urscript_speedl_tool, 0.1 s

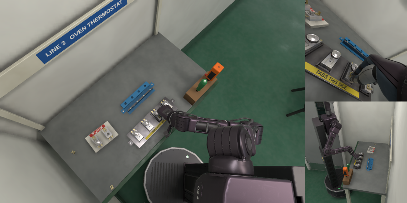R 107 950 238, 0 100 0, -62 0 78, 0, tips 12 34 105, 14 43 105, 5 37 58, -8 34 52, -17 34 47. Base. Camera 1824, 6 95 32, 100 -6 0

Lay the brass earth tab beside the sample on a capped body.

speedl(in_tool([0.000, 0.000, 0.000, -0.06, -0.01, 0.17]), a=5)
rq_move(255)
set_thumb([0.000, 0.000, 0.000])
set_index([0.000, 0.000, 0.000])
set_middle([0.000, 0.000, 0.000])
set_ring([0.000, 0.000, 0.000])
set_little([0.000, 0.000, 0.000])
set_base([0.000, 0.000, 0.00])
